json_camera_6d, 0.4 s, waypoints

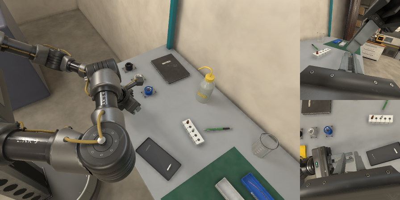R -61 24 799, 32 30 90, 67 59 -44, 26. L -66 44 829, 68 59 -44, -74 54 -41, 11. Camera 822, 1 -60 -80
{"right": {"position": [-0.061, 0.024, 0.799], "rotation": [0.668, -0.744, 0.011, 0.670, 0.595, -0.444], "gripper": 0.026}, "left": {"position": [-0.066, 0.044, 0.829], "rotation": [0.005, -0.606, -0.795, -0.736, 0.536, -0.413], "gripper": 0.011}}

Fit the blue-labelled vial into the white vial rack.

{"right": {"position": [-0.060, 0.026, 0.802], "rotation": [0.668, -0.744, 0.014, 0.671, 0.593, -0.446], "gripper": 0.026}, "left": {"position": [-0.066, 0.044, 0.829], "rotation": [0.007, -0.608, -0.794, -0.737, 0.534, -0.415], "gripper": 0.009}}
